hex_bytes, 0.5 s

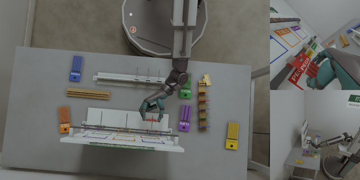R 75 1211 -7, -9 9 -99, -100 0 9, 51, tips 15 12 122, 24 79 123, 6 79 123, -8 29 65, -17 31 56. Base. Camera 2066, 0 99 10, 100 0 0

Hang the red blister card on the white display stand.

7E57F686680080080066D80176981681087780F80488081980F7FD81B7FF7FC7EE800800800
